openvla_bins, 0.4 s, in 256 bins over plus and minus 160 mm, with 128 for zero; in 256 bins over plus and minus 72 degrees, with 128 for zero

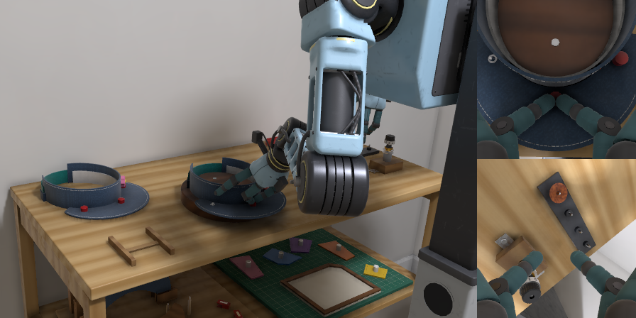R 356 -100 1610, -19 74 64, -4 -66 75, 112, tips 19 -89 118, 19 88 118, -19 23 131, -19 -23 131. L 28 77 1262, -41 53 74, 81 -16 57, 112, tips 18 88 118, 19 -81 123, -19 -9 126, -19 7 126. Base. Camera 1365, 5 -94 -34

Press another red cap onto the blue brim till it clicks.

128 128 128 128 128 128 255 128 128 128 128 128 128 128 128 128 128 128 128 128 119 126 128 128 128 255 128 128 128 128 128 128 128 128 128 128 128 128 128 128 128
